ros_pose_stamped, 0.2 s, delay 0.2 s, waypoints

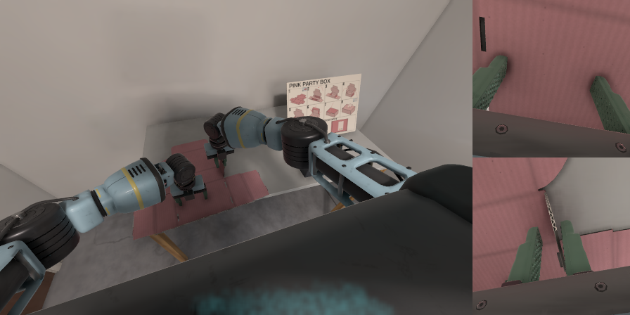R 588 -98 837, -1 0 -100, 4 -100 0, 22. L 477 47 795, 2 0 -100, -1 -100 0, 90. Base. Head -17 49. Camera 117 -23 1416, 63 -20 -75, -30 -96 0
right_pose: {position: {x: 0.5880, y: -0.0975, z: 0.8367}, orientation: {x: -1.000, y: -0.021, z: 0.004, w: 0.002}}
right_gripper: {position: 0.0219}
left_pose: {position: {x: 0.4773, y: 0.0471, z: 0.7948}, orientation: {x: -1.000, y: 0.004, z: -0.008, w: 0.000}}
left_gripper: {position: 0.0900}
base: {forward: 0.0000, left: 0.0000, turn_left: 0.000}
head: {pan: -0.300, tilt: 0.851}

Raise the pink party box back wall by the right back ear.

right_pose: {position: {x: 0.5899, y: -0.0981, z: 0.8347}, orientation: {x: -1.000, y: -0.020, z: 0.005, w: 0.002}}
right_gripper: {position: 0.0189}
left_pose: {position: {x: 0.4769, y: 0.0471, z: 0.7791}, orientation: {x: -1.000, y: 0.012, z: -0.006, w: 0.000}}
base: {forward: 0.0001, left: 0.0004, turn_left: 0.000}
head: {pan: -0.298, tilt: 0.850}
